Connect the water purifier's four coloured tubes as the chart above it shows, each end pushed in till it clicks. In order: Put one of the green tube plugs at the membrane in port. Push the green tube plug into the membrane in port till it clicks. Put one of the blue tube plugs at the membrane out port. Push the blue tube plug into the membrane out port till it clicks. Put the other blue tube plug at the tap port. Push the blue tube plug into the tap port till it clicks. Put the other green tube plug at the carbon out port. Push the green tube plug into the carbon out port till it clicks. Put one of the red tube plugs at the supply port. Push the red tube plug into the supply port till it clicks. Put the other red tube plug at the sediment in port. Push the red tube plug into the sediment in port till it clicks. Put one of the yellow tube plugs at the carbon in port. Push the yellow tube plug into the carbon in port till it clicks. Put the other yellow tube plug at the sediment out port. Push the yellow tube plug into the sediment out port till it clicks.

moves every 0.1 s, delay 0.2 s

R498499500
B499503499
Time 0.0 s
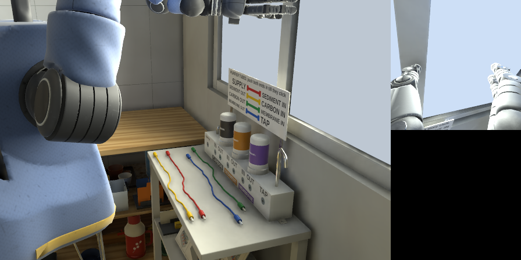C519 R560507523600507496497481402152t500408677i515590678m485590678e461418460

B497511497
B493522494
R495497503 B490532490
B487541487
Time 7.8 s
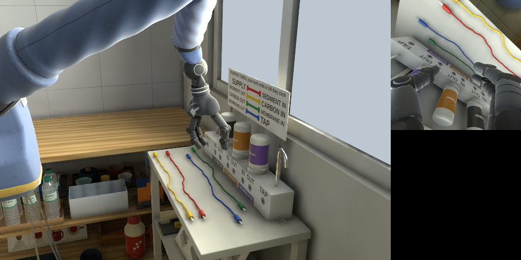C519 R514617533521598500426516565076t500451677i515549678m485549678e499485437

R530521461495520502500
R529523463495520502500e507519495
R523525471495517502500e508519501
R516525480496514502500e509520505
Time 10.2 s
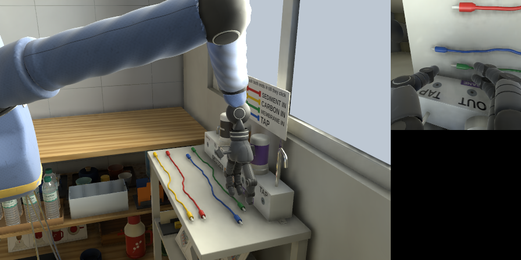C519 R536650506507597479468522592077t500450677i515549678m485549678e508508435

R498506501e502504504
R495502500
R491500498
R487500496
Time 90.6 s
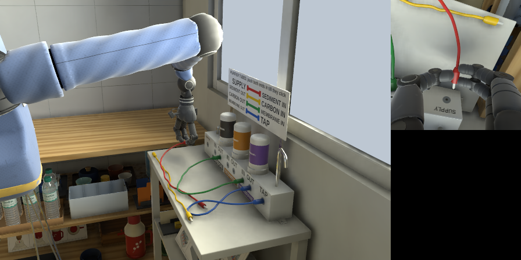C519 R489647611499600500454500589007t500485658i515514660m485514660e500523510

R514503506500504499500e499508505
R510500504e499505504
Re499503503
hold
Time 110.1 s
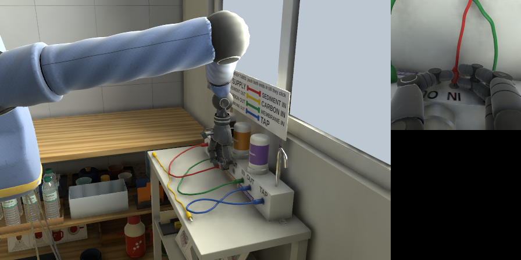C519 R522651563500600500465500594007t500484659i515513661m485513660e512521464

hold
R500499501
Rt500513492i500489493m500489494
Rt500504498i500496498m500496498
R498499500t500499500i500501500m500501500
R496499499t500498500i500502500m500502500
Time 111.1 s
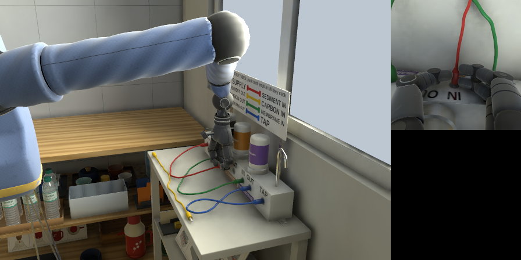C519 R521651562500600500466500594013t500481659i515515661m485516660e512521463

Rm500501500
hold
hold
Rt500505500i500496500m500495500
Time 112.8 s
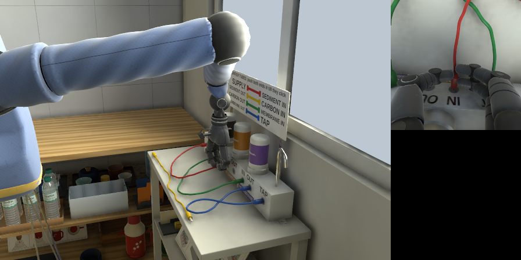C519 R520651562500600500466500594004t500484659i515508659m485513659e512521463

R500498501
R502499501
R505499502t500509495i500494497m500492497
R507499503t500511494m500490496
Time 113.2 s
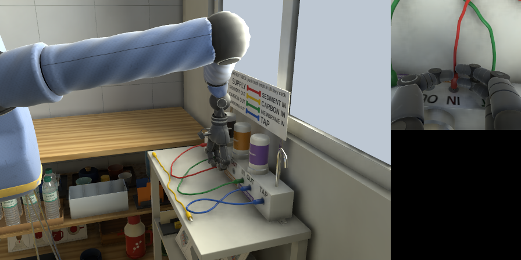C519 R520651562500600500466500594004t500484659i515508659m485513660e512521463

R508498503t500513493i500492496m500489495
R508499503t500514491i500491495m500487494
R506499503t500516490i500490494m500486493e499498505
Rt500517489i500489493m500484492e499498505
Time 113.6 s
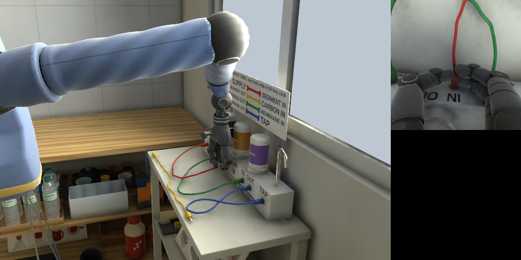C519 R522651562500600500465500594003t500485659i515507659m485513660e512521463

Ri500489493
R503499501
R500499500
R498499500
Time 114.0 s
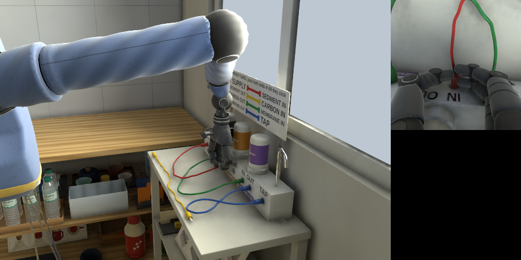C519 R522651563500600500466500594002t500485659i515506659m485513660e512520464

R496499499
hold
hold
R497498500t500518489
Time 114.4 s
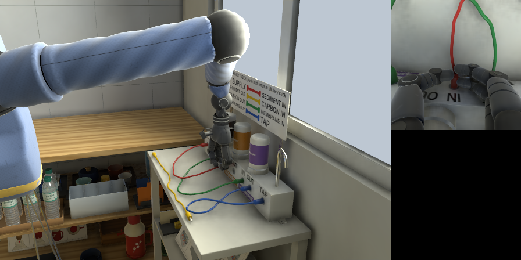C519 R521651562500600500466500594002t500485659i515506659m485513660e512520463

R498497501t500512492i500496496m500490495
Rt500501497i500507499m500500498
R497496500500499500500t500494500i500514501m500507500
R494489499501496498500t500493500i500513501m500508500
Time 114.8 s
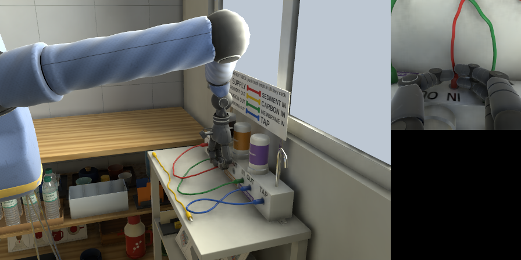C519 R521650563500600500466500594004t500484659i515508659m485513660e512520463

R489480499502492496500t500493501m500508501
R481473502503487495500t500497499m500503500
R472469507504483493500t500500499i500501500
R465474516504481492500e495481503
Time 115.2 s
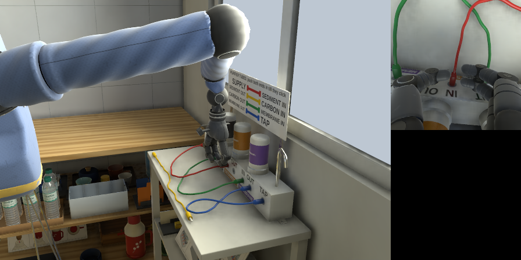C519 R517643563505600503455499589021t500477659i515521660m485521660e511515460

R461482524504480492500e495484513
R459490530505479492500e495490520
R460495531505479492500e496495522
R459496531505479492500e496497524
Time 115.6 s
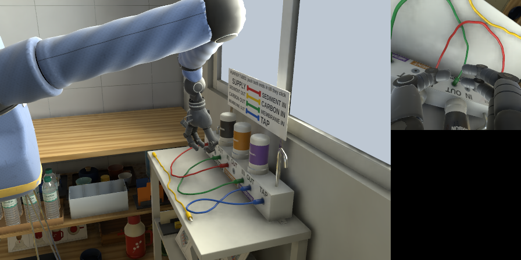C519 R503635571514598512433501574021t500478658i515521660m485521660e509508462

R460496531505480492500e496498524
R460497532502479495500e494499530
R461498532498479498500e493499534
R462498533495479501500e490499539
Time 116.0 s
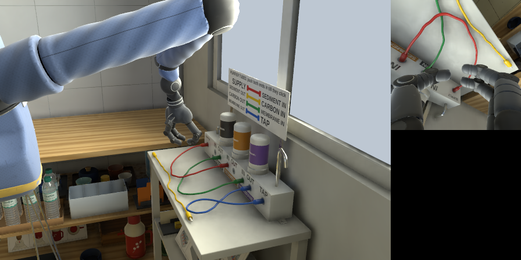C519 R486634585520595523413506550020t500478658i515521660m485521660e507505474

R463500533492479502500e487498544
R463501532491479503500e484499547
R463501532491479503500e482500548
R464505532491479503500e480503549
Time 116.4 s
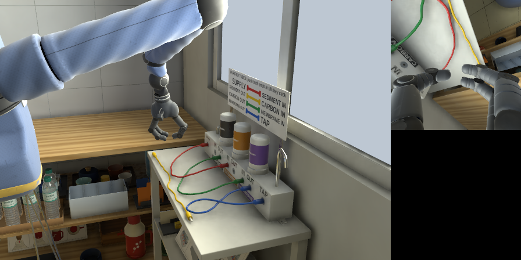C519 R470634599512597519402508519020t500478658i515521660m485521660e502503492

R466511530491479503500e478508551
R474520522491481503500e481512544
R484525513493485502500e486515533
R493523506495489502500e492515521
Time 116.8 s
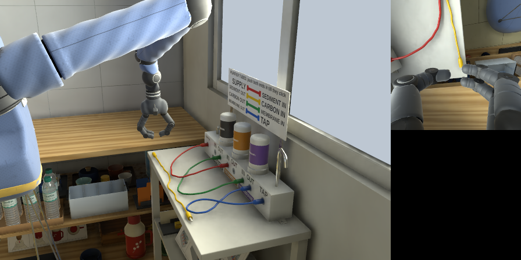C519 R454640613502600505402503483020t500478658i515521660m485521660e490504519

R498517502497492501500
R499508500499496500500
R499502500500499500500
hold
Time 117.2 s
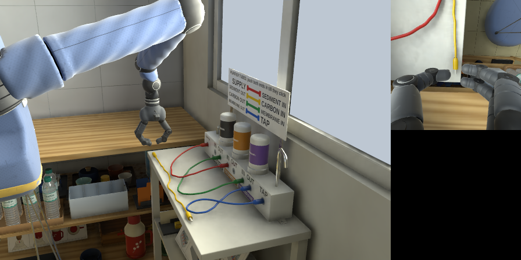C519 R452648614500600500404500470020t500478658i515521660m485521660e488508525

hold
R500505499500499500500
R500511498
R500515498500498500500
R499516498
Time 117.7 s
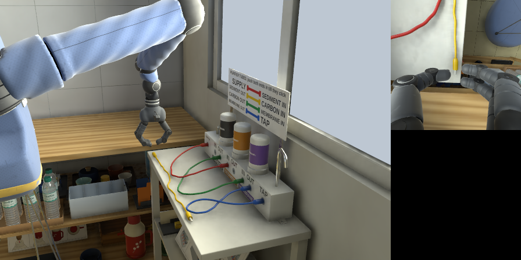C519 R452649614500600500405500469020t500478658i515521660m485521660e488509526

R499516498500499499500
R499514499500499499500
R499511499
R499509499
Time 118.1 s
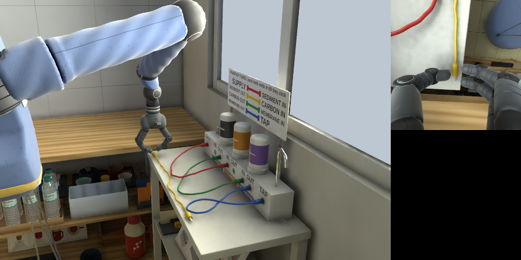C519 R452656613500600500405500467020t500478658i515521660m485521660e489514527

R499507500
R499505500
hold
hold
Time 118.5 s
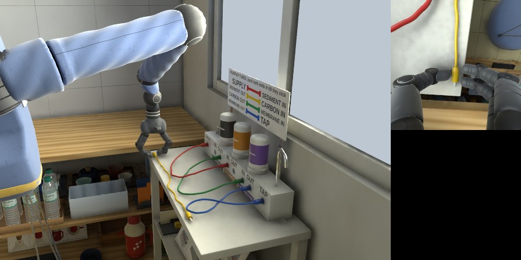C519 R453661613500600500406500467020t500478658i515521660m485521660e489517528

hold
Rt500505500i500495500m500495500
hold
Ri500495500m500495500
Rt500503500i500495500m500495500
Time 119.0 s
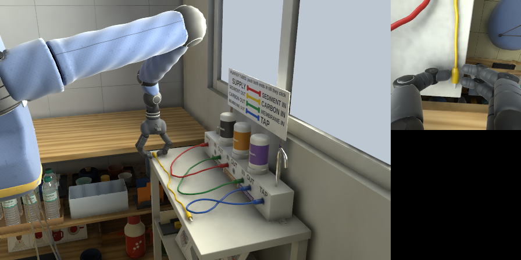C519 R453661613500600500406500467019t500479658i515520660m485520660e489518528

Rt500498500i500495500m500501500
Ri500495500m500501500
R499499501t500503497i500498498m500496498
Rt500509496i500496497m500492497
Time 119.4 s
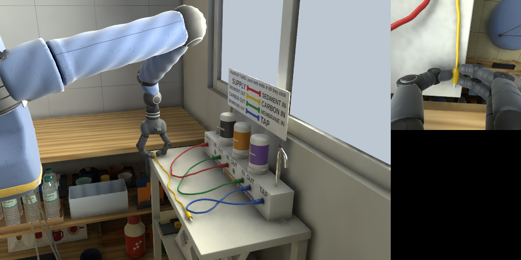C519 R453661613500600500406500467011t500482659i515514660m485516660e489518528

Rt500508497i500498498m500494498
Rt500507497i500497498m500495498
Ri500495497m500494497
Rt500507497i500494497m500493497
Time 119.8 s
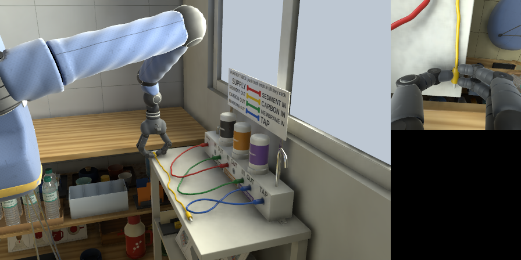C519 R453661613500600500406500467008t500483657i515513659m485515660e489518528

hold
hold
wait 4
R499496500e499497501
R500490500e499493499
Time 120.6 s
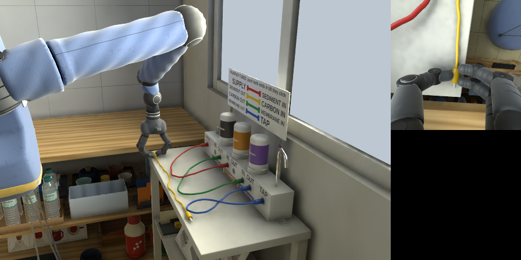C519 R453661613500600500406500467008t500484658i515513660m485515660e489518528

R502484497e502490493
R505481490e505488487
R510481481e509486479
R514486470e514489471
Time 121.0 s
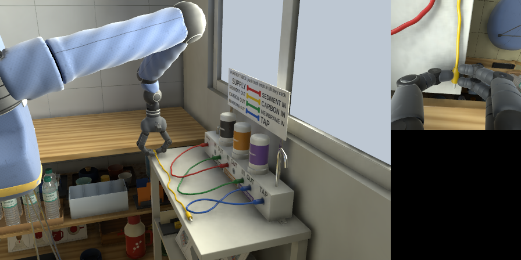C519 R453657612500600500406500467008t500484658i515513660m485515660e490513525

R521487466500503500500e517490464
R532483471500508500500e516490463
R540477482499515501500t500508496i500493496m500492496e513490466
R544472496499522501500i500492496
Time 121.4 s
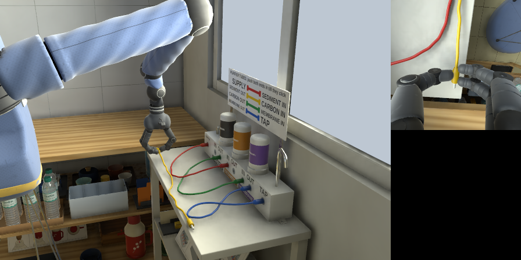C519 R460651601501600501405501469008t500484658i515513660m485515660e495508514

R546470506499525500500t500509496m500491496
R547471508499525500500t500510495i500491495m500490495
R541480505499525499500
R531492499498526497500t500511494i500490495m500489495e502504499
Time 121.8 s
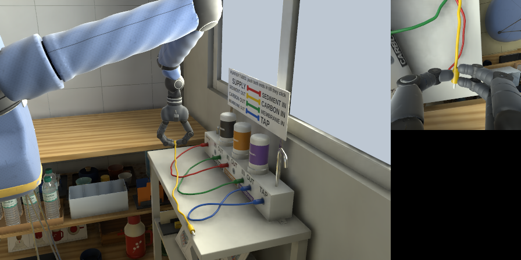C519 R479640597500600500400500498007t500484658i515513660m485514660e499504502

R519502496497526497500e501507504
R511506496497525496500
R506509495497525496500
R504509495497525496500
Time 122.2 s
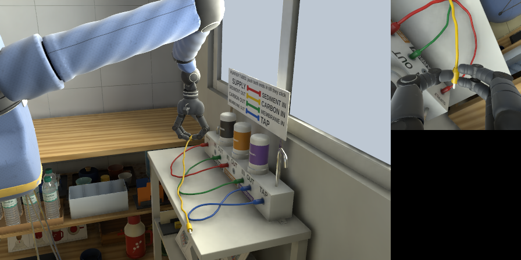C519 R494636597501600498407502537007t500484658i515513660m485514660e500505499

R504510495497526496500
R503510495497525496500e500514510
R503510495497524496500e499511510
R504510496497523497500e495503514
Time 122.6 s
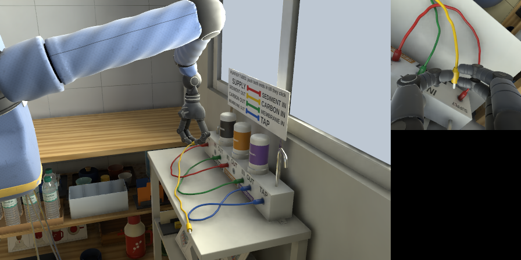C519 R497640595504600493428508569007t500484658i515513660m485514660e501511501

R505510496497520497500e494499513
R506510497498515498500e497505510
R508511498499510499500
R509511499
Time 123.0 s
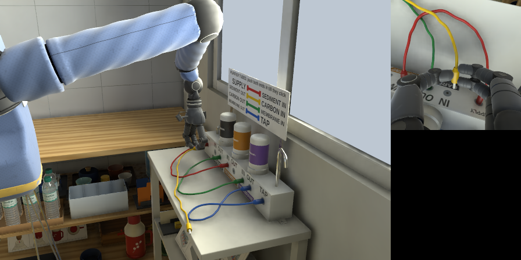C519 R499646592506599486459515590007t500484658i515513660m485514660e499513507

R508508500
hold
R499499501
R498498501500500499500
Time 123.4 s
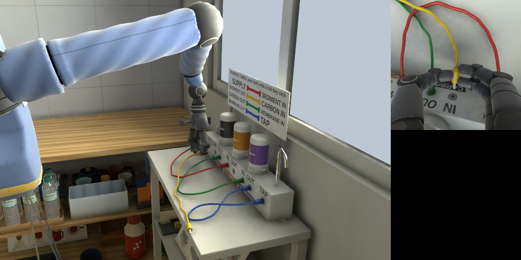C519 R503650592505599485465516592007t500484658i515513660m485514660e500516507

hold
R499499500
R503500501
R510501503
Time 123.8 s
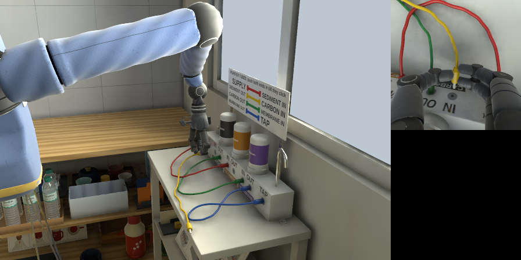C519 R503650592505599485465516592007t500484658i515513660m485514660e500516507

R513501504500501500500
R511500504
R508499503
R506498503
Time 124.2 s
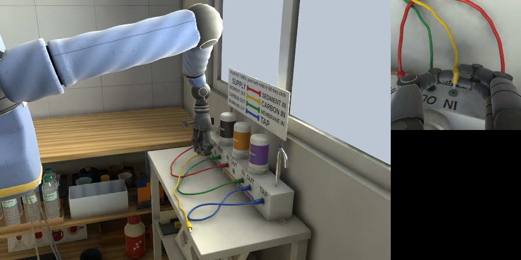C519 R508651593505599485465516592007t500484658i515513660m485514660e500517508

R504498502
hold
hold
hold
